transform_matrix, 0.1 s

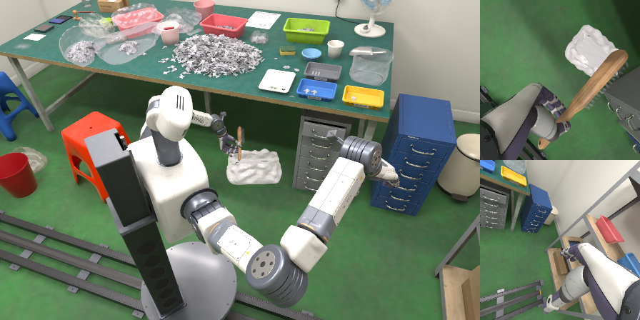R 466 -416 544, 0 0 -100, 100 0 0, 96, tips 15 -12 123, 21 106 124, 4 106 125, -13 107 122, -28 104 102. L 548 452 -10, 63 -55 -55, 32 -46 83, 13, tips 16 -24 124, 22 -53 125, 4 -50 126, -12 -46 121, -28 -86 110. Base. Camera -134 -759 1252, 36 62 -70, 85 -52 -3
right matrix: 0.000 1.000 0.000 0.466 1.000 0.000 0.000 -0.416 0.000 0.000 -1.000 0.544; gripper: 0.096; thumb: 0.015 -0.012 0.123; index: 0.021 0.106 0.124; middle: 0.004 0.106 0.125; ring: -0.013 0.107 0.122; little: -0.028 0.104 0.102
left matrix: 0.708 0.323 0.629 0.548 0.698 -0.458 -0.550 0.452 0.110 0.828 -0.550 -0.010; gripper: 0.013; thumb: 0.016 -0.024 0.124; index: 0.022 -0.053 0.125; middle: 0.004 -0.050 0.126; ring: -0.012 -0.046 0.121; little: -0.028 -0.086 0.110
base: 0.000 0.000 0.000

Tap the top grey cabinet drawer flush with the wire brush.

left matrix: 0.708 0.321 0.629 0.548 0.697 -0.461 -0.549 0.452 0.114 0.827 -0.550 -0.010; gripper: 0.000; thumb: 0.016 -0.068 0.104; index: 0.019 -0.028 0.113; middle: 0.006 -0.033 0.115; ring: -0.012 -0.045 0.121; little: -0.028 -0.089 0.109
base: 0.006 -0.006 -0.016
